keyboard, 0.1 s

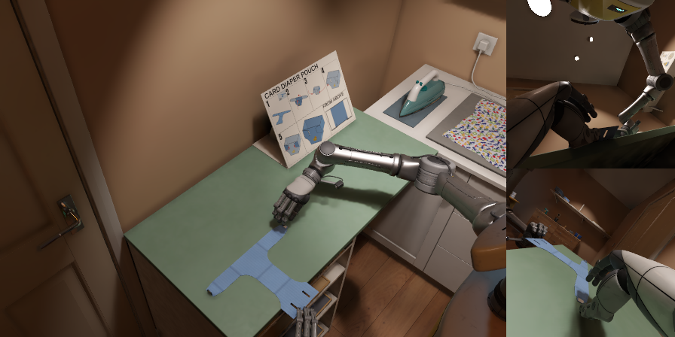R 115 1155 917, -37 84 -39, -58 -54 -61, 43, tips 14 21 134, 25 80 135, 6 81 135, -11 82 131. L 156 1189 599, 6 -7 100, -8 99 8, 20, tips 16 -32 134, 25 -68 136, 7 -68 136, -11 -69 131. Base. Camera 1190, 0 71 71, 100 0 0

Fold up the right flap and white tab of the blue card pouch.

L> a4 f1 w8 x5 thumb 1 -3 -1 index 0 3 0 middle 0 2 -1 ring 0 3 0
